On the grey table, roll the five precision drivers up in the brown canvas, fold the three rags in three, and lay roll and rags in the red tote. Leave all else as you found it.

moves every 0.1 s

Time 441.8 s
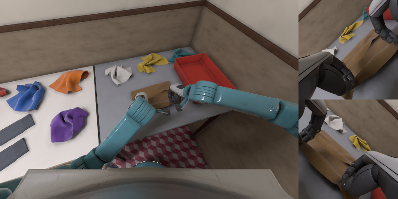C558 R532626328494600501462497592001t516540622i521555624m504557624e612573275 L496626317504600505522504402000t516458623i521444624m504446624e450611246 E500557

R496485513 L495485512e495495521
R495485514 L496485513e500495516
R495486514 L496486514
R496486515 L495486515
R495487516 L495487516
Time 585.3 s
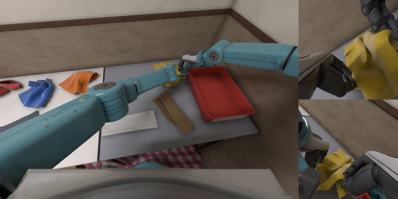C558 R548617368484599497460497592000t516541623i521555624m504556624e605543293 L520637366508599508539504408002t516459622i521443624m504442624e476569290 E500557

Lm500501500
L499499500
L497497500
L495495500i499503499m500501500
L496493500
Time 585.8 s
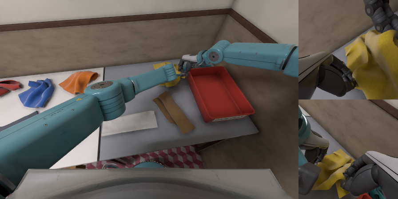C558 R548617368484599497460497592000t516541623i521555624m504556624e605543293 L519636366508599508539504408000t516459622i521444624m504443624e473569291 E500557

L496493499
L495494499
L496495499i500504499
hold
hold
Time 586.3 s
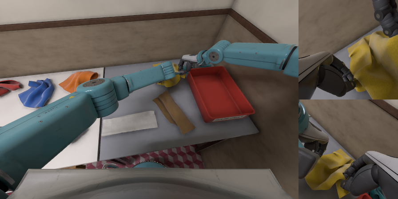C558 R548617368484599497460497592000t516541623i521555624m504556624e605543293 L517633366508599508539504408000t515459623i521444624m504443624e468570293 E500557

R500500500 Lm500501500
Lt501496498
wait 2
R498498501501502499500 L496498500500501500500
R495495502501503498500 L491495499500503501500
R492493503500505498500 L485492498500505501500
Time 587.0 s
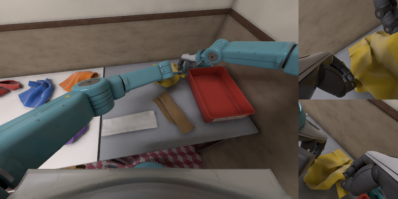C558 R547616368486599498463497593000t516541623i521555624m504556624e604542293 L515632365508599507537504407000t516459622i521444624m504444624e464570294 E500557

R491491504501506497500 L482489497499507501500
R489489504501506497500 L480487497499508501500e463497509
R488488504501505498500 L479485497499508501500e463494508
R487488505501504498500 L478485497499507501500
R487487504502503498500 L478485497499507501500
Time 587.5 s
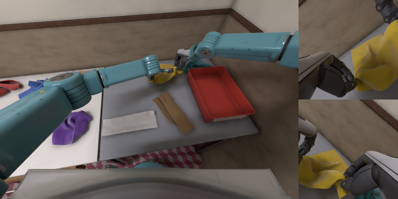C558 R542611370490599501471496596000t516541623i521555624m504556624e600538296 L505625364507600506525504403000t516459622i521444624m504444624e445569298 E500557

R486486503502502499500e491491505 L478484497500506501500
R485486503502502499500e490490505 L479483497500505501500t500495499
R485486503 L480484497499504500500
R485486503501501499500 L480484497499503500500
R485486503502502499500 L480483499500502501500
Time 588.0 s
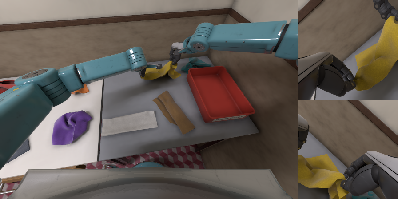C558 R533603372492600504475494597000t516541623i521555624m504556624e595534299 L493615362506600505516504401000t516459623i521444624m504444624e430566298 E500557

R484486503502502499500 L480481500501502501500i500504499
R484487503 L481481502501502501500m500501500
R484488504501501499500 L481481503e482487499
R484490504502501500500 L481480504501501501500
R484491503 L481480505501502501500i500504499
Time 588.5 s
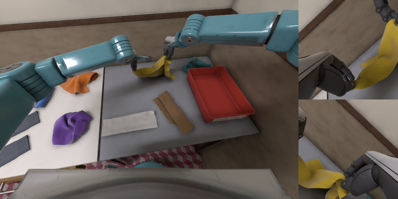C558 R526597374493600507477492597000t516541623i521555624m504556624e589532301 L483606363505600507513506401000t516459623i521444624m504445624e420560298 E500557

R483492503501500500500 L480482506501501501500t501495498
R483491504501500500500 L480483506501501500500
R483492504501500500500 L479484505502501500500i500505499m500501500
R483492504501501500500 L479485505
R482492504501501500500e483496504 L479487505501500501500
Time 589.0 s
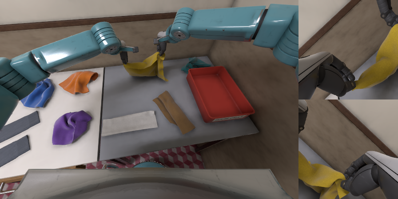C558 R516592376493599509478490597000t516541623i521555624m504556624e581531303 L471596366504599509511509401000t516459623i522445625m504445624e412556296 E500557

R482492505502500500500e484496503 L478488505501500501500t500494498
R482493505e483496503 L477489505
R482493504501501500500 L477489505501500500500
R482493504501501500500 L476489505501500500500
R481494504 L476489506502500500500e485491493
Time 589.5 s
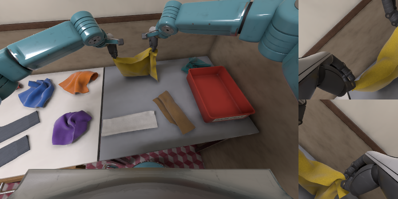C558 R506588379493599511478488597000t516541623i521555624m504556624e572529304 L459590369504599511511511401000t515459623i522445625m504445624e404553292 E500557

R481494505501500500500 L475490506
R481495505 L475492506501500501500
R481495505501500500500 L474492507
R481496505 L475492507501500500500
R482496504501500500500 L476493506
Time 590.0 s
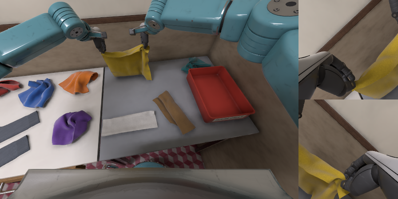C558 R496585381493599512478487597000t516541623i521555624m504556624e561530305 L446586372503599513511513401000t515459623i522445625m504445624e397550288 E500557

R483497504 L478495505501499500500
R487498504 L483496505
R490499502 L487498504
R494500501501500501500 L493499502
hold
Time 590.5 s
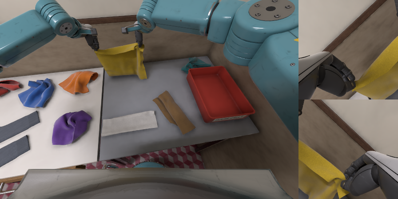C558 R490585382492599513478486597000t516541623i521555624m504556624e554531305 L439584374503599514512514402000t515459623i522445625m504445624e394549286 E500557

hold
L500500500
hold
hold
hold
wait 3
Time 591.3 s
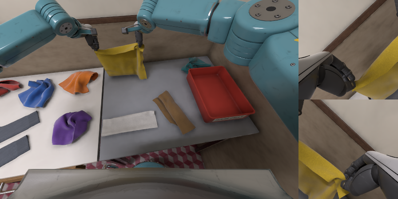C558 R490585382492599513478486597000t516541623i521555624m504556624e554531305 L438584374503599514512514402000t515459623i522445625m504445624e394549286 E500557

R501499495 L501500495
R503499489499500499500 L501500489
R504498484e512488500 L502499483
R504499480499500500500 L502499480499500500500
R505499477 L502499477
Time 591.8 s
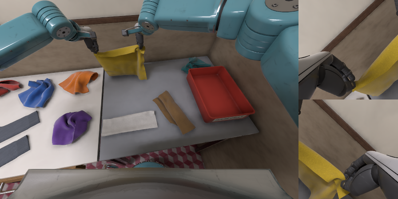C558 R492584376493599512478486597000t516541623i521555624m504556624e560527305 L439584368503599514512514402000t515459623i522445625m504445624e391549283 E500557

R505501475498500500500 L503500475498500500500
R504503475 L504503475e490497490
R504507475498500499500 L504507475498500500500
R504511476498500499500 L504511476
R504515477498500500500 L504515477498501500500
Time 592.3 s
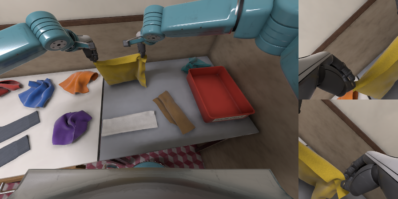C558 R494587363493599510478489597000t516541623i521555624m504556624e568525304 L441587354503599512512511401000t515459623i522445625m504445624e386549278 E500557

R503517478498500500500e506501500 L503517478498500500500
R503518480498500499500 L503518480498500500500
R503518482498500499500 L503519482498500499500
R503520483498500500500 L503520483498500499500
R503522484498500500500 L503521484498500500500
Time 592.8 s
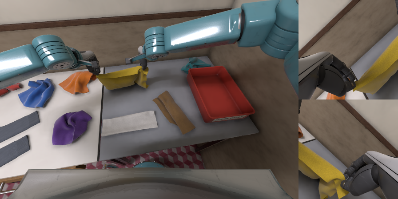C558 R496596352494600507479492597000t516541623i521555624m504556624e571527304 L443596344504600509511508401000t515459623i522445625m504445624e383553273 E500557

R503523484 L503522485498500500500
R502523486498500499500 L502524486
R502524486e499510501 L502525486499500500500
R502524487e499511501 L502524487499500500500
R502524487499500500500e499513501 L502524487499500500500
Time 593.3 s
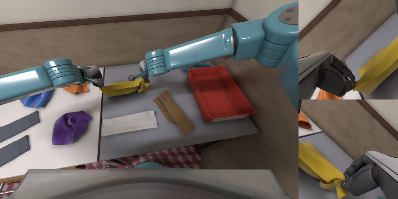C558 R497609345495600505478494597000t516541623i521555624m504556624e572534305 L444609336504600506511506401000t515459623i522445625m504445624e383558270 E500557

R502524488e500514500 L502524488499500500500
R502525488499500500500e499515500 L502524489499500500500
R502525489e499517500 L502524489499500500500
R502525489499500500500e502523499 L502526489
R502525489e504527497 L502525489
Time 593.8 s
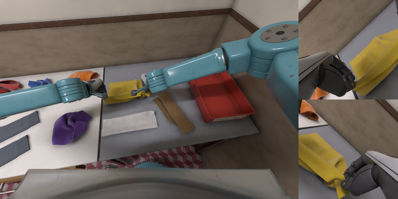C558 R498622338495600503479496598000t516541623i521555624m504556624e572543305 L445622330504600505511504401000t515459623i522445625m504445624e383563267 E500557

R502524489e502524497 L502525489499500500500
R501522490 L501522490
R501520492 L501520491
R501516493 L501516493
R501513494e501514497 L501512495e501503499
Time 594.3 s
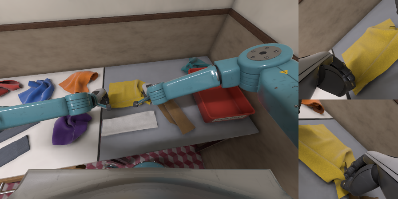C558 R499633333495600503479496598000t516541623i521555624m504555624e573553303 L446633325504600504511503401000t515459623i522445625m504445624e384568265 E500557

R500507497e501509498 L500507497
Re501504499
hold
hold
hold
R501502500 L500501500
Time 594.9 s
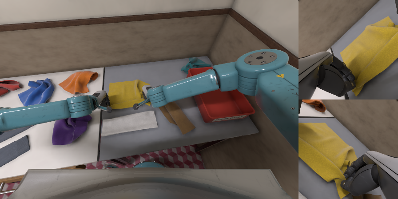C558 R499635333495600503479496598000t516541623i521555624m504555624e573555303 L446635324504600504511503401000t515459623i522445625m504445624e384568265 E500557

R501503500 L500503500
R500503500 L500504500
R500503500 L500504500
R500502499t500503499i500498499m499500500 L501503499t501497500i499502499m500499500
R500501498t500497501i500502501m500503501 L501502497t500503501i499498500m500497501
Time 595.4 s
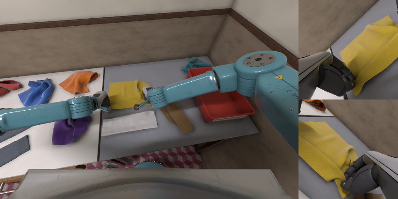C558 R499636332495600503479496598000t516541623i521555624m504555624e573556303 L446636324504600504511504401000t515458623i521444625m504444625e384569265 E500557

R500500497t499492501i500506501m500506501 Lt500509502i500494501m500494501
R501500497t499492502 L500502496t500508502i500496501m500497501
R501501497t499492501i500507500m500508501 L500501496t500512501i500493500m500495500
R501501498t500496500i500503500m500505501 L500501496t500509501i500498500m500499500
R500501497t500494500i500504500m500508501 L500502497t500513501i500495500m500495500
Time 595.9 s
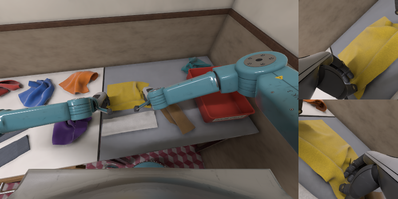C558 R500636331495600503479496598016t515532624i521563625m504563625e573556303 L447636323504600504511504401015t515468624i521438625m504438625e384569265 E500557

R500501497 L500502497t500509501i500498500m500498500
R501501497t500493500i500504500m500508500 L500502497t500512501i500496500m500495500
R501501498t501494500 L500502496i500498500m500497500
R501501498t501492500i500504500m500507500 L500502496t501511500i500496500m500495500
R500501497t501492501i500504501m500506501 L500502496m500497500
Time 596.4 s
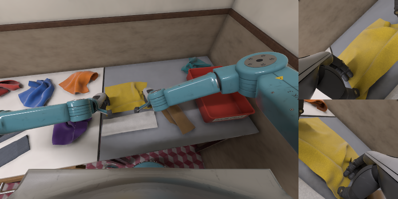C558 R500636330495600503479496598028t515526624i521567625m504571625e574557302 L447636321504600504511503401029t515477624i521434626m504433625e384569264 E500557

R500500497t500492500i500504500m500506501 L500502496t501508500i500496500m500496500
R501500497 L499502497i500497500
Rm500501501 L499502498t500503500
R500500500t500499500i500499500m500501500
R499496500t500506500i500496500m500498499 L500498499t499500500
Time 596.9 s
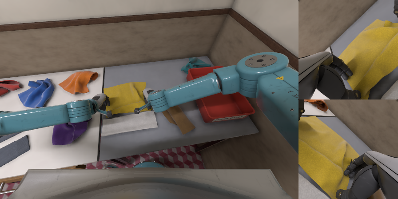C558 R500636329495600503479496598040t515519624i521571625m504576626e574557302 L447636320504600504511503401038t516482624i521429626m504429625e383569264 E500557

R499491501t500511499i500494499m500496499 L500493499t499499501
R500486502t501512499i500494499m500496499 L500488501t499498501
R500483502t501509499i500495499m500496500e501486503 L500485503t500496500
R500484505t500495501i500506501 L500487505t500496500
R500487509500501499500i500507501 L500490507
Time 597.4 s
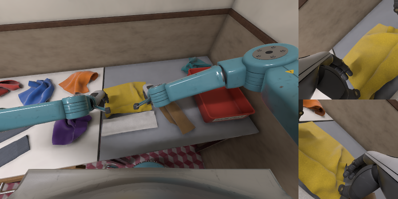C558 R500629330495600503479496598026t516528624i521567625m504571625e575552303 L447630321504600504512503401035t515479624i521429626m504429625e383567264 E500557

R502489515500504500500t499493501 L502492512t500498500
R502490520500505500500 L503493517
R502492523500506500500 L504495521e507497513
R500495524500506500500 L504496522e508497513
R498498523500507500500 L503498521e508499512
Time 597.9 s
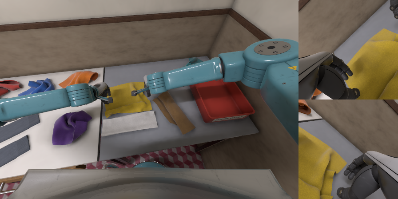C558 R501625341495600503489497599033t515523624i521571625m504571625e573549304 L448627331504600504511503401034t515478624i521429626m504429625e385566269 E500557

R497500521500506500500 L502500520
R496501520500506500500 L502502520
R497502521500506500500 L502502519
R497504519500506500500e486502500 L501503517
R497504518501506500500 L500504515
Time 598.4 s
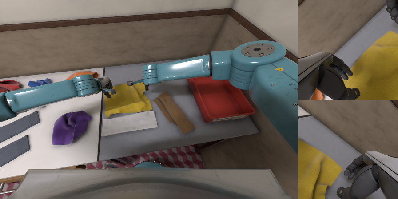C558 R499626352496600503500497600033t515523624i521571625m504571625e567551304 L449628341504600504511503401034t515478624i521429626m504429625e389567274 E500557

R497504515501505500500 L500504512
R498504510500503500500 L500503509
R500502506 L501502505
hold
L500500500
hold
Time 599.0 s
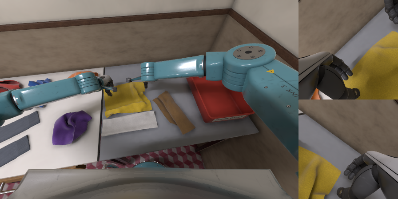C558 R498627356496600503504497600033t515523624i521571625m504571625e563552304 L449630344504600504511503401034t515478624i521429626m504429625e391567276 E500557

R499501500
R497502501 L499500497500498500500
R494504503500501499500 L498501494500495500500
R492506505 L497503492500492500500
R491508505500500499500 L497504491500491500500
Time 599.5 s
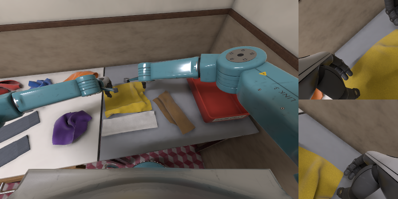C558 R496629357497600503505497600033t515523624i521571625m504571625e559554304 L448630342503600504520503402034t515478624i521429626m504429625e391568275 E500557

R491510505500500499500 L497506490500492500500
R491512504500500499500 L497508490500493500500
R493512503e489513495 L497510491500495500500
R496512502e493514495 L498511493
R497511501e495513496 L499510496
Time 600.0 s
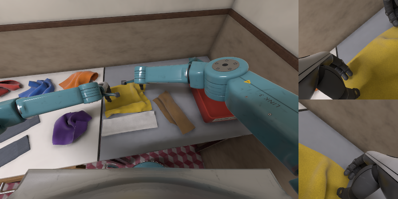C558 R492635359498600503505497600033t515523624i521571625m504571625e553560301 L447634338503600505528504404034t515478624i521429626m504429625e392571273 E500557

R498509501500499500500e497511497 L498510497
R500504502500498500500e501508498
R502502503500496500500e504505499
R503502504500494500500e506503500 L500502500
R503502505500492500500
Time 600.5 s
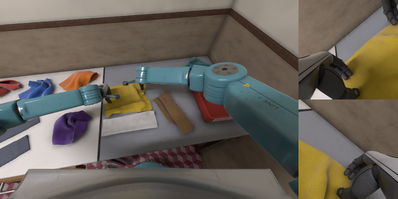C558 R492637361498600502498498600033t515523624i521571625m504571625e553563301 L447637337503600505528503404033t515477624i521429626m504429625e391572273 E500557

R503502506500490500500
R504502507500489500500 Lt499500500
R505502507500489500500
R505502507501489500500
R504502507501490500500t499500501
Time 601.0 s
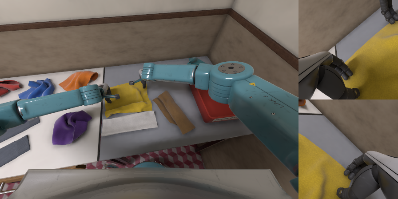C558 R494637364498600502478497598033t516523624i521571625m504571625e557562301 L447637337503600504528503404033t515477624i521429626m504429625e391572273 E500557

R504502507500491500500
R503502506500493500500
R503502504500494500500
R503498502t499501500
R503493501501499501500
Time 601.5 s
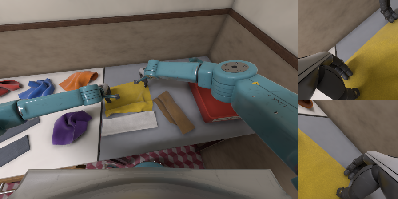C558 R495636365497600501468498595033t515523625i521571625m504571625e559562302 L447636337503600504528503404033t515477624i521429626m504429625e391572273 E500557

R503489498501500502500
R503487495t500500499
R504489491500500501500e515490503
R505491488
R505494486
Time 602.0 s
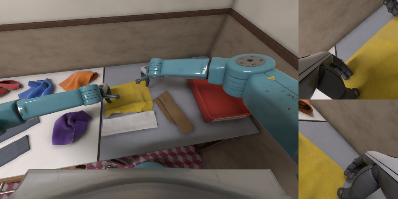C558 R497630361495600503469496595033t515523624i521571625m504571625e566558303 L447636337503600504528503404033t515477624i521429626m504429625e391572273 E500557

R503496488
R502499493
hold
hold
hold
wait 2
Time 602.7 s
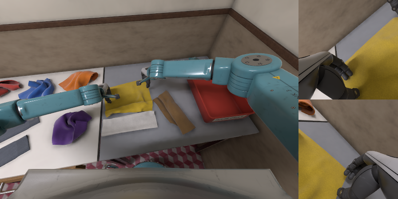C558 R498629358495600502469496595033t515523624i521571625m504571625e570557303 L447636337503600504528503404033t515477624i521429626m504429625e391572273 E500557

R498501498
R497503495
R495505493
R495506493
R495508492
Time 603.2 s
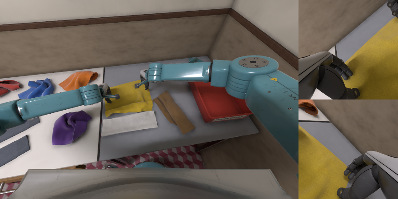C558 R496631356495600502469496595033t515523624i521571625m504571625e569559302 L447636337503600504528503404033t515477624i521429626m504429625e391572273 E500557

R496510493
R497510495
R498509497
R499508498
R499507498
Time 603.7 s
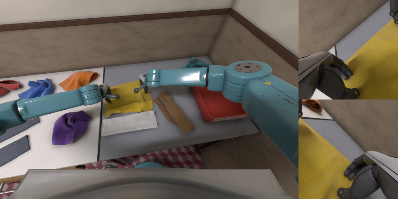C558 R495636353495600502469496595033t515523624i521571625m504571625e568562301 L447636337503600504528503404033t515477624i521429626m504429625e391572273 E500557

R500504499
R500502500
Rt501501500i500498500m500499500 Lt500498500i500501500m500501500
Rt501502500 Lt500496499i500503499
Rt501506499i500496499m500498499 Lt500499500i500501500
Rt501510498i500494498m500497499 Lt500497500i500503500m500501500
